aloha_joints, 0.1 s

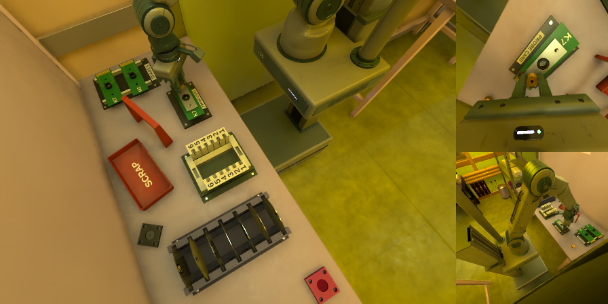R joints 10 23 6 119 -4 38 44, 486 -34 911, 0 0 -100, 70 72 0, 23. Torso joints 506. Base. Camera 546 428 1440, -15 -35 -93, -88 47 -4
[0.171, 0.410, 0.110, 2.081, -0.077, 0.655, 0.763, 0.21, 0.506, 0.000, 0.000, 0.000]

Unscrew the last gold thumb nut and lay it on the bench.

[0.268, 0.416, 0.227, 2.078, -0.154, 0.661, 0.335, 0.00, 0.506, 0.000, 0.000, 0.000]
